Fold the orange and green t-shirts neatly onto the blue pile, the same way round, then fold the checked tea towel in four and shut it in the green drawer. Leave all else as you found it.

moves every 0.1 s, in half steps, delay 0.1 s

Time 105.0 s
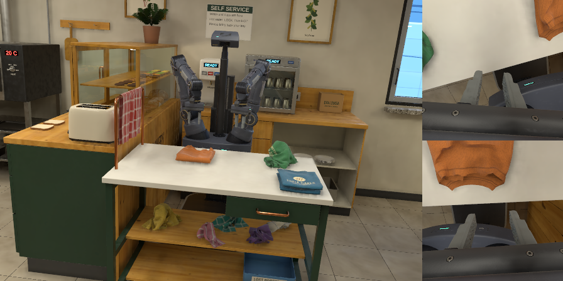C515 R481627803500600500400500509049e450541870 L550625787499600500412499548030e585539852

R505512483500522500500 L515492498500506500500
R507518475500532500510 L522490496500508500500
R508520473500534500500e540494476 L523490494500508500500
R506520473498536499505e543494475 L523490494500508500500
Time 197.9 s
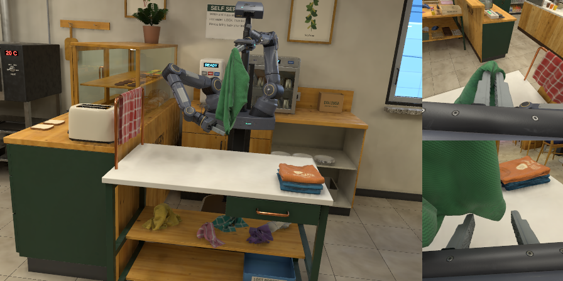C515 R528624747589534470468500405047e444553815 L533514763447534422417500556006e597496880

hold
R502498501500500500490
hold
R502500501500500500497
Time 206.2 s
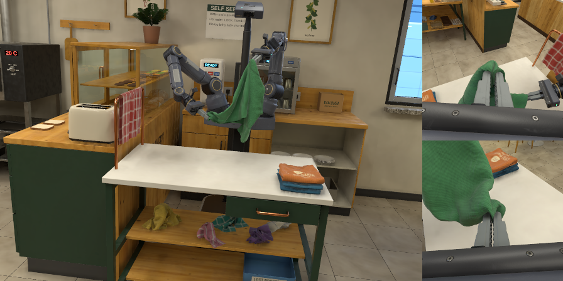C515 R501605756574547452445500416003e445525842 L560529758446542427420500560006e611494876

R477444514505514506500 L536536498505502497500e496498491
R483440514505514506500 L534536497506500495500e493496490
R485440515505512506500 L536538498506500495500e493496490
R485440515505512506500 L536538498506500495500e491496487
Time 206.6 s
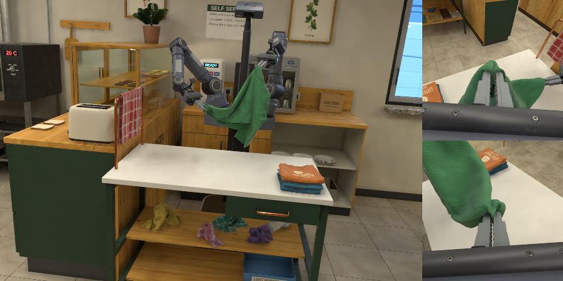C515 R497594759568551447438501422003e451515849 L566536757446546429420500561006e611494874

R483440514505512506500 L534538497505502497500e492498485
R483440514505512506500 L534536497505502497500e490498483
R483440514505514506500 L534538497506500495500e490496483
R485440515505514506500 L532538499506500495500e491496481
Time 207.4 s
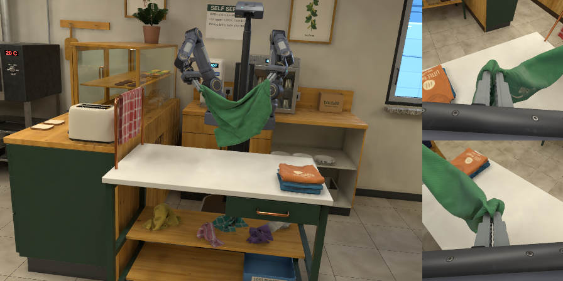C515 R489568765551561440424501436003e473498868 L580553754448554434422500562006e607492866

R486444513505512506500 L532534499503502497500e521498477
R491464508 L521520500502502499500e515500485
Le506500495
R499500502500502500500
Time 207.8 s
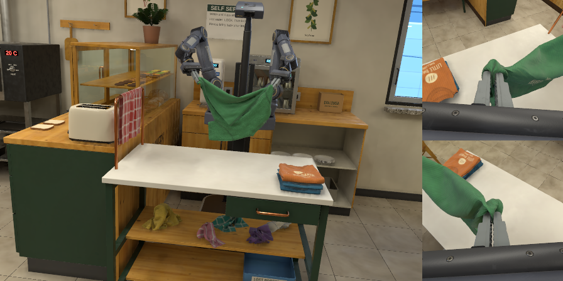C515 R486559766545564438420500441003e481496874 L586559754448557437422499563006e611492861

hold
R501498502
hold
hold
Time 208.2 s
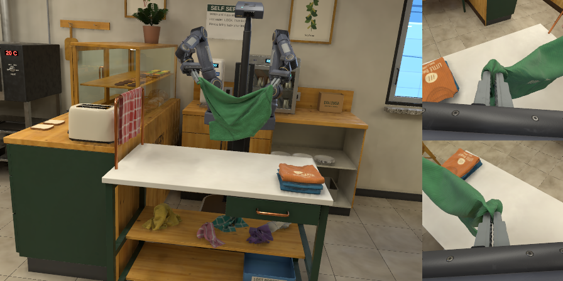C515 R486559767545564438419500441003e481496874 L585559754448557437422499563006e611492861

hold
R499500502
hold
R499498502
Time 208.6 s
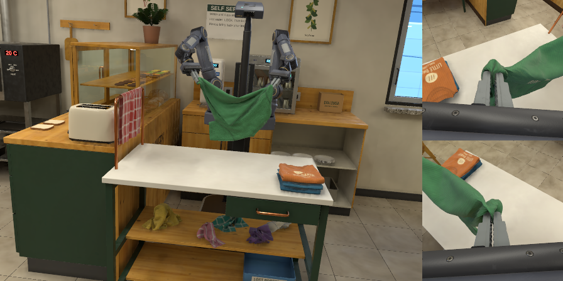C515 R486559766545564438419500441003e481496874 L585559754448557436422499563006e611492861

hold
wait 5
R518478497498498499500 L502516499501502498500
R531456492497496497500 L503534497501506498500
R538448490497496497500 L506542495501508498500
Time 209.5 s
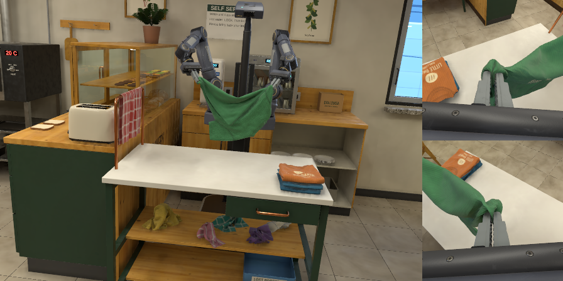C515 R487558766545564438419500441003e481496874 L585561753448558437423500563006e612492860

R541448489497496497500 L506542495502508499500
R538450490496496499500 L504540495502508499500
R536448490497496497500 L504540495502508499500
R539448488497496497500 L504538493500508500500e626550461
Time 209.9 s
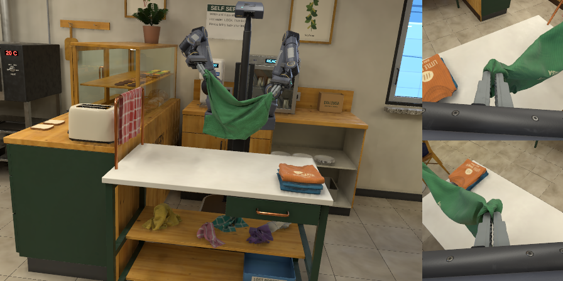C515 R495547763548562438421500438003e482495875 L586570752445559441427500568006e629494852

R541450489497496497500 L504536493500506500500e580542461
R536448490497496497500 L499540496501508498500
R534450491497496497500 L502540494501508496500
R536450490497496497500 L504542495503508497500
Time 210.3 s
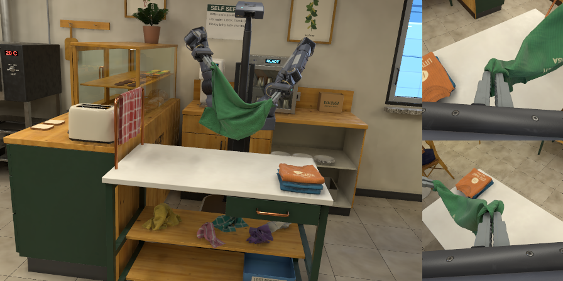C515 R504535760552559438423500436003e480496874 L587580749442560445431500573006e652506841

R538450490497496497500 L501540496502508499500
R536454490497496497500 L490538499500508500500
R536462492497496497500 L479532502498510499500
R536464492497496497500 L472532502499512502500
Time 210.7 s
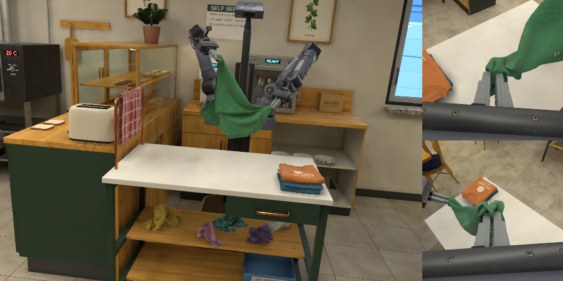C515 R511526757554557439425500434003e478496871 L586588748439561449435500576006e656510835

R536464490498496499500 L472532502499512502500
R537464488498496499500 L474532503498510501500
R536464490497496497500 L474532503498510501500
R536464492497496497500 L474532503499512502500
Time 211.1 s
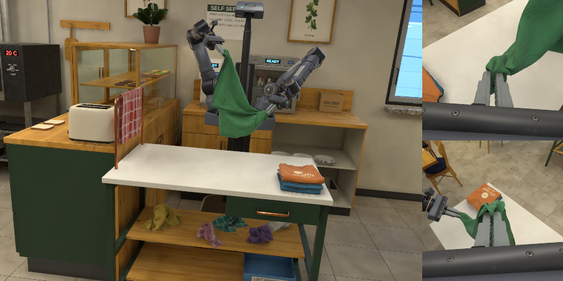C515 R520517754557556440427500431003e474498865 L579597748434560454443500582006e662520823

R536464492 L472530502499512502500
R536464490499496498500 L472532502499512502500
R536464490 L474532503498512501500
R536466490499496498500 L474532503498510501500
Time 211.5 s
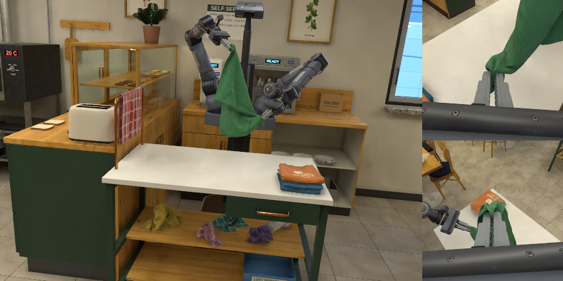C515 R527511751559554440429500430003e472499859 L574603748430559460450499586006e663526817

R533468493496496499500 L474528503499510502510
R521478498 L482518503
R506492502
R499496504501500498500
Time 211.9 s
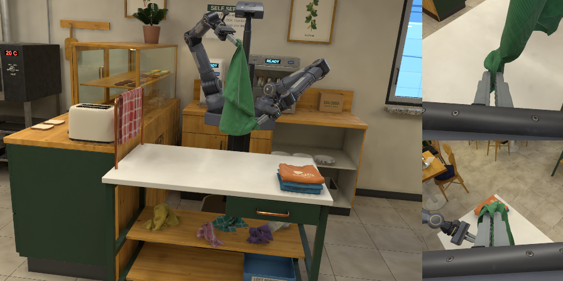C515 R534505749561553441431499428003e472500853 L569609748427558464456499590006e664532810

L499498502
hold
L499498502499500502516
hold
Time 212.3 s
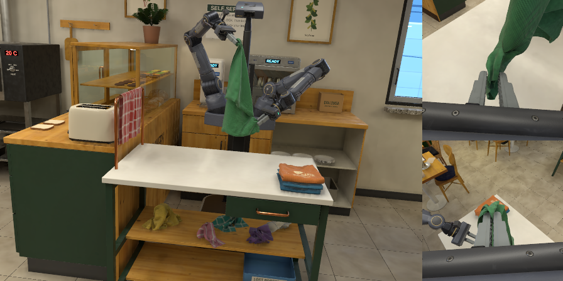C515 R534504749561553441430500428003e472500852 L569609748427558464456500590016e664532810

hold
hold
L499500502499500498516
hold
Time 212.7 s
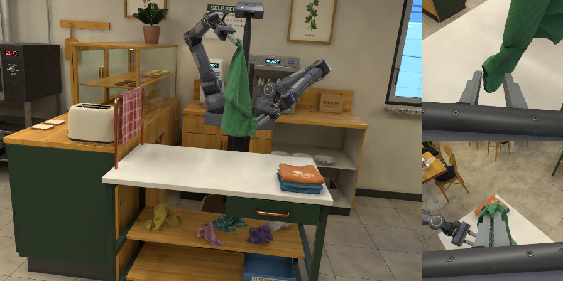C515 R534504749561553441430500428003e472500852 L569609749426557464456499590032e665533810

L499498502500500500500
hold
L499498502500500500517
hold
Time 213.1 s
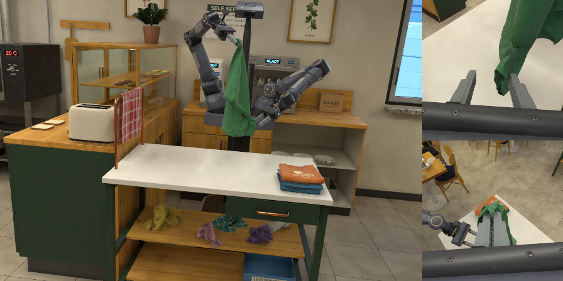C515 R534504749561553441430500428003e472500852 L569609749426557464456500590055e664533810

hold
hold
L503496503499500502500
L522486510496500505500
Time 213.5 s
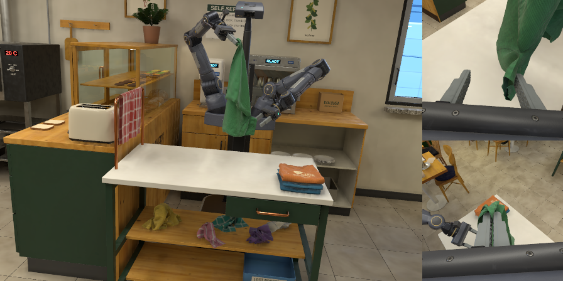C515 R534504749561553441430500428003e472500852 L569609749427557464456500590065e664533810

L540476520495500511500
L549470525492500514500e553526563
L551470525492500514500e550528566
L548470522494500513500
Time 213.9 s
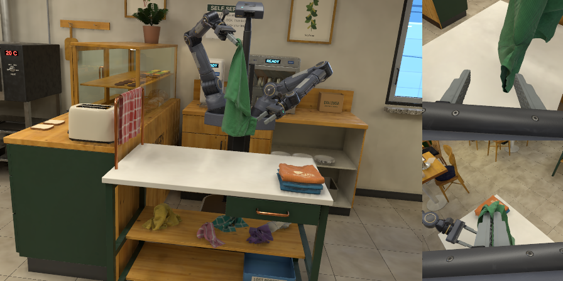C515 R534504749561553441431500428003e472500852 L578604752422550461456500590065e675538823

L548472522494502513500
L547470524492502514500
L545472523492500512500
L525482514496500507500
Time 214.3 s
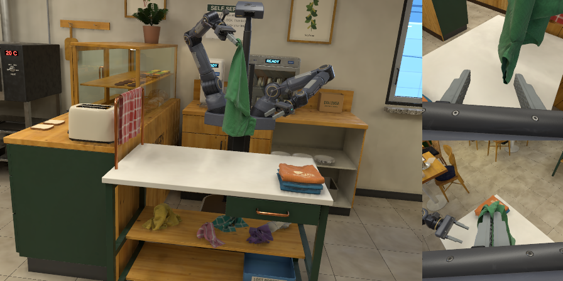C515 R534504749561553441431500428003e472500852 L589598757418540460456500590065e683543838

L507494504499500504500
hold
hold
hold
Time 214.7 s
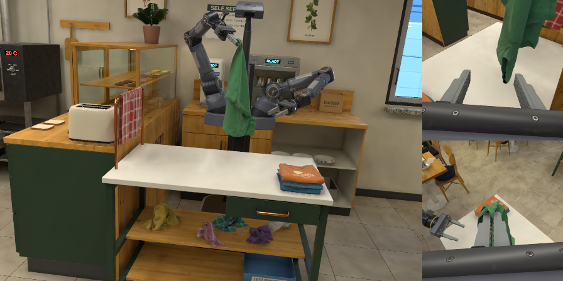C515 R534504749561553441430500428003e472500852 L591597758417537459456500590065e684545839

hold
L497498503
R496498505 L495498503
hold
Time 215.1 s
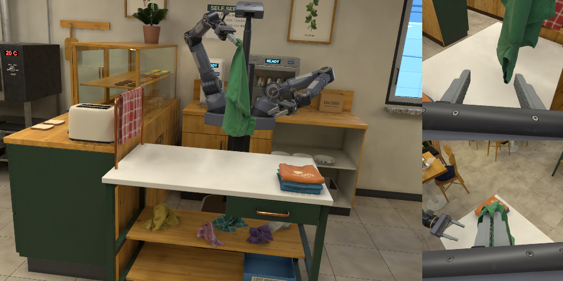C515 R534504749561553441430500428003e472500852 L591597758417537459456500590065e684545839

hold
hold
hold
hold
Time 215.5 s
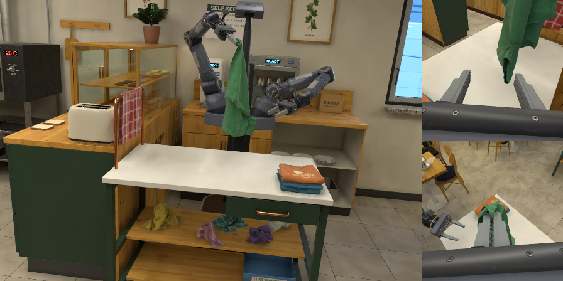C515 R534504749561553441430500428003e472500853 L591597758417537459456500590065e684545839

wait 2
R499500502500508500500 L494492505
R498500501498518499500 L491488508500500500497
R499498502498524499500 L491486508
R498500501498524501500 L491488508
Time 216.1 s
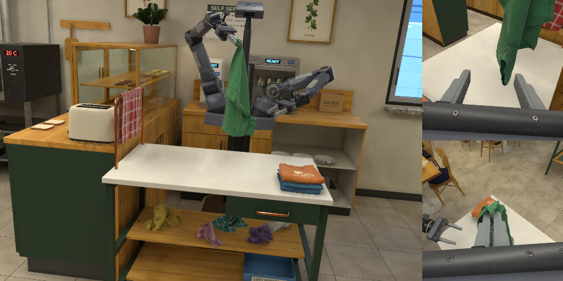C515 R534505749556553436425500434003e473499855 L590595758417537459456500590065e683544839

R498500501498524501500 L490488507499502502500
R498500501498522499500 L490488507
R498500501500522500500 L490486507
R498500501500524500500 L490486505
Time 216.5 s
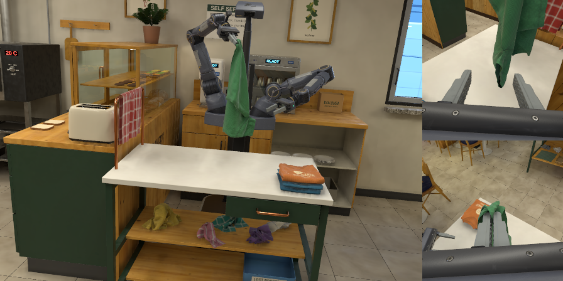C515 R534505748543552427414499448003e475498859 L588593760416536460457499590062e683543840

R498502499498524499500 L490486505
R500500500498524499500 L490488507498502501497
R498502501500524500500 L490488507498502501497
R498502501500522500500 L491488508
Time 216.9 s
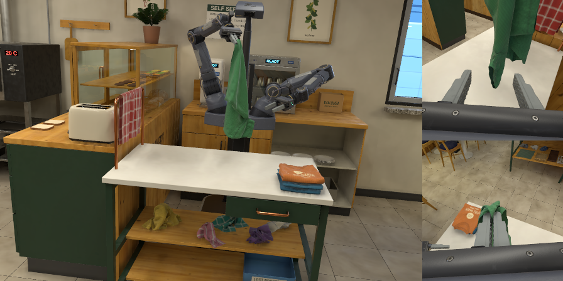C515 R534505748529552420406499465003e477497859 L586591760415536460457500590062e682541840

R498502501498522499500 L491486508
R498500501498522499500 L490486507
R498500501498524499500 L490486507499500502500
R498500499498524499500 L490488505
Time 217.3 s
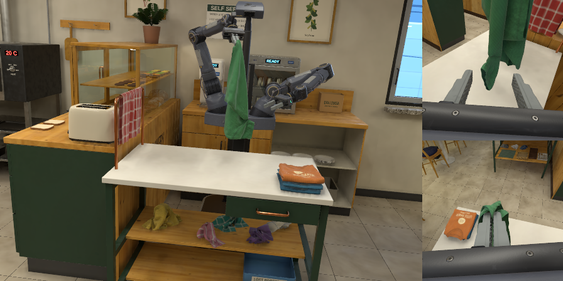C515 R534506747516551415402498481003e479497858 L584588762415535460457500590059e682540840

R500500500498522499500 L492488506499502502500
R499500502498522499500 L490486507
R497500503498524501500 L490486507
R498502501499524502500 L490488507498500499497
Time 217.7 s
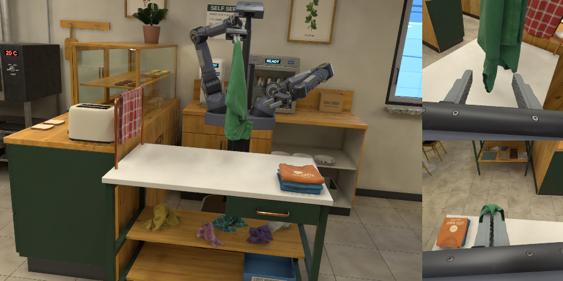C515 R534507747498550413400498501003e482496853 L582585763415534461458499591059e681539841

R498502499500524500500 L490488507
R498500499498522499500 L490488507499502502500
R498500501498522499500 L490486507
R499500504498522499500 L491486508
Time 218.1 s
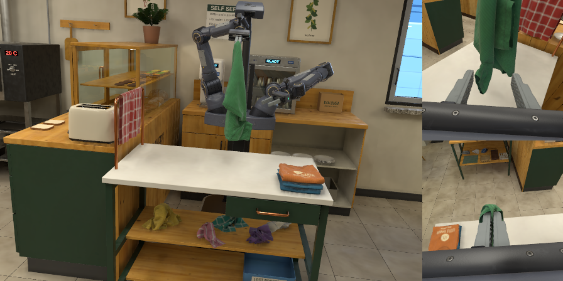C515 R534507746485549414401498516003e485496848 L580583764414534461459500591056e681538841

R498502501498524499500 L491488508
R498502501498524499500 L490488507
R498500499500524500500 L490486507
R498500501500522500500 L490486507499502502497
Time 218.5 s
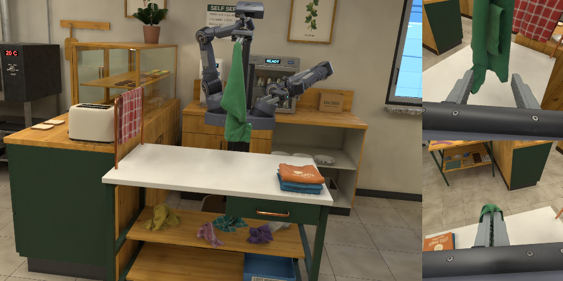C515 R534508746470549418406499533003e491496843 L579581765414533461459500591056e680536841

R498502501498522501500 L490488507
R498502501498522501500 L490488507
R498500499498524499500 L490486507
R496500501498524499500 L490486507498500501496
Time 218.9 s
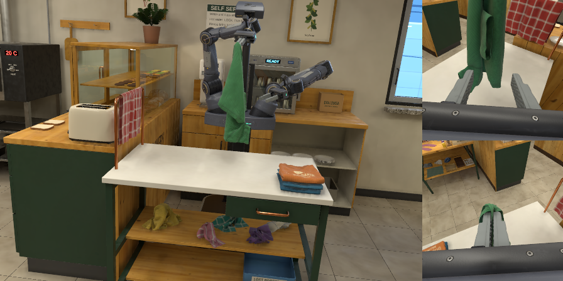C515 R534508745455548425414499551003e499498836 L577578766413533462460499591053e679535842

R498502501500522500500e532512470 L490488507
R498500501500522500500 L490488507
R496500501498524499500 L490486507500502500500
R498500501498524501500 L490486507
